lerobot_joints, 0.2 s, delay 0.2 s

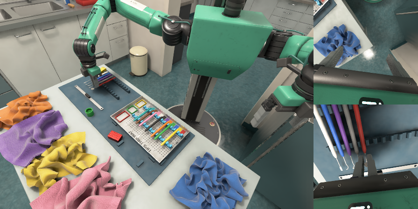R joints 59 112 -73 118 95 -74 37, 316 -605 43, 0 1 -100, 50 86 1, 9. L joints 109 35 -87 102 -72 100 -96, 540 127 251, 0 0 -100, -25 97 1, 110. Torso joints 560. Base. Camera 883 -165 598, -67 -12 -73, -22 97 5
{"right_j1.pos": 59.1, "right_j2.pos": 112.5, "right_j3.pos": -73.4, "right_j4.pos": 118.0, "right_j5.pos": 94.8, "right_j6.pos": -73.6, "right_j7.pos": 36.8, "right_grip.pos": 8, "left_j1.pos": 109.0, "left_j2.pos": 34.7, "left_j3.pos": -87.2, "left_j4.pos": 102.0, "left_j5.pos": -71.6, "left_j6.pos": 100.0, "left_j7.pos": -96.2, "left_grip.pos": 100, "t1.pos": 559.6, "forward.pos": 0.0, "left.pos": 0.0, "turn_left.pos": 0.0}

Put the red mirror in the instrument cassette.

{"right_j1.pos": 58.1, "right_j2.pos": 111.7, "right_j3.pos": -75.4, "right_j4.pos": 117.8, "right_j5.pos": 93.4, "right_j6.pos": -70.9, "right_j7.pos": 37.2, "right_grip.pos": 9, "left_j1.pos": 109.0, "left_j2.pos": 34.7, "left_j3.pos": -87.2, "left_j4.pos": 102.0, "left_j5.pos": -71.6, "left_j6.pos": 100.0, "left_j7.pos": -96.2, "left_grip.pos": 100, "t1.pos": 559.7, "forward.pos": 0.0, "left.pos": 0.0, "turn_left.pos": 0.0}
